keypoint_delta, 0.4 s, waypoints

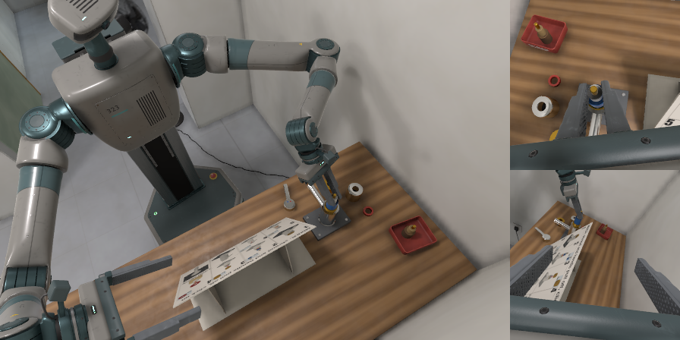R -201 633 116, 78 47 42, 58 -28 -76, 128. L 176 889 415, 40 83 -39, -70 0 -72, 20. Base. Camera 1078, -7 86 51, 100 8 0

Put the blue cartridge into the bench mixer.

R500500500499500500499500500 L500520501514499514486499484 B500500500
